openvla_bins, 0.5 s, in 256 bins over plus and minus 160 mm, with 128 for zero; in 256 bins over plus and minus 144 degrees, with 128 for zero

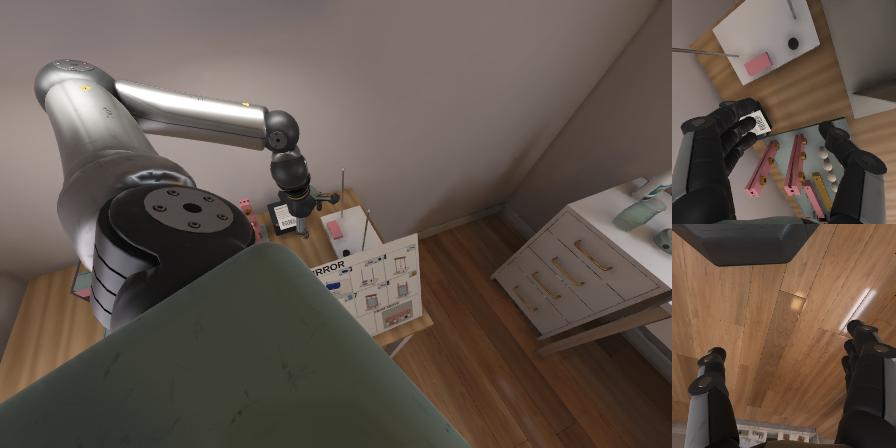R 263 922 700, 8 67 74, 73 -54 42, 126, tips 0 -79 143, 23 77 145, 0 78 144, -23 78 145. L -78 -16 742, 7 42 91, -15 90 -40, 74, tips 0 51 145, 23 -40 147, 0 -41 146, -23 -40 147. Base. Head 49 53. Camera 1602, 0 -60 -80

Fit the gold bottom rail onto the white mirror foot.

128 128 128 128 128 128 255 128 128 128 128 128 128 128 128 128 128 128 128 82 115 94 130 123 118 90 128 117 128 128 133 128 128 134 128 128 133 128 128 128 128 128 128
